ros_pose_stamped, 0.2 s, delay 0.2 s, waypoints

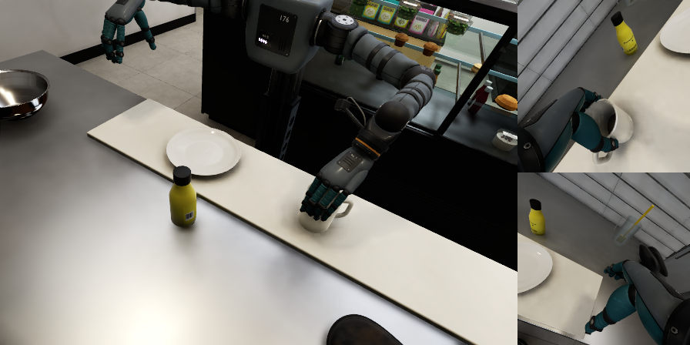R 448 -240 209, 0 14 -99, 100 -5 -1, 96, tips 15 -13 123, 21 106 124, 4 106 125, -13 107 122, -28 104 102. L 517 352 92, 0 0 -100, -93 37 0, 76, tips 15 -5 125, 21 -99 126, 3 -93 125, -13 -94 122, -28 -95 107. Camera 1007 371 575, -68 -25 -69, -47 87 15
right_pose: {position: {x: 0.4476, y: -0.2401, z: 0.2095}, orientation: {x: -0.724, y: -0.686, z: -0.048, w: 0.053}}
right_gripper: {position: 0.0960}
right_thumb: {thumb_x: 0.0153, thumb_y: -0.0125, thumb_z: 0.1229}
right_index: {index_x: 0.0214, index_y: 0.1059, index_z: 0.1242}
right_middle: {middle_x: 0.0040, middle_y: 0.1063, middle_z: 0.1253}
right_ring: {ring_x: -0.0125, ring_y: 0.1067, ring_z: 0.1216}
right_little: {little_x: -0.0281, little_y: 0.1044, little_z: 0.1022}
left_pose: {position: {x: 0.5168, y: 0.3517, z: 0.0924}, orientation: {x: 0.560, y: -0.829, z: -0.001, w: 0.001}}
left_gripper: {position: 0.0762}
left_thumb: {thumb_x: 0.0151, thumb_y: -0.0049, thumb_z: 0.1249}
left_index: {index_x: 0.0213, index_y: -0.0993, index_z: 0.1262}
left_middle: {middle_x: 0.0034, middle_y: -0.0928, middle_z: 0.1254}
left_ring: {ring_x: -0.0125, ring_y: -0.0943, ring_z: 0.1216}
left_little: {little_x: -0.0279, little_y: -0.0950, little_z: 0.1070}

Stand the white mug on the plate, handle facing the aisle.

right_pose: {position: {x: 0.4476, y: -0.2397, z: 0.2096}, orientation: {x: -0.724, y: -0.686, z: -0.048, w: 0.053}}
right_thumb: {thumb_x: 0.0149, thumb_y: -0.0120, thumb_z: 0.1231}
right_index: {index_x: 0.0211, index_y: 0.1056, index_z: 0.1243}
right_ring: {ring_x: -0.0126, ring_y: 0.1067, ring_z: 0.1216}
left_pose: {position: {x: 0.5176, y: 0.3498, z: 0.1132}, orientation: {x: 0.560, y: -0.828, z: 0.002, w: 0.002}}
left_gripper: {position: 0.0612}
left_thumb: {thumb_x: 0.0169, thumb_y: -0.0416, thumb_z: 0.1190}
left_index: {index_x: 0.0204, index_y: -0.0838, index_z: 0.1285}
left_middle: {middle_x: 0.0038, middle_y: -0.0808, middle_z: 0.1244}
left_ring: {ring_x: -0.0125, ring_y: -0.0935, ring_z: 0.1217}
left_little: {little_x: -0.0279, little_y: -0.0950, little_z: 0.1076}
